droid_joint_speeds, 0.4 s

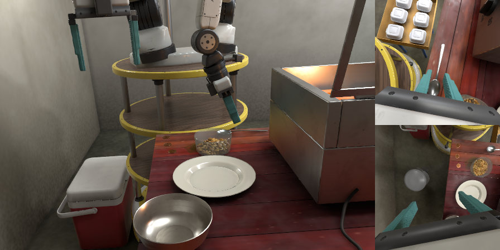R joints 19 22 -1 101 -10 54 -14, 550 -352 293, 0 0 -100, 0 100 0, 110. L joints -30 50 1 128 -69 31 -9, 432 30 58, 10 33 -94, 95 -30 0, 32. Camera 1266 -424 392, -88 31 -35, 35 94 -6

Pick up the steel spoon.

[0.00, 0.00, 0.00, 0.00, 0.00, 0.00, 0.00, 0.00, -0.03, 0.12, -0.08, -0.03, -0.14, -0.09, 0.13, 0.76]
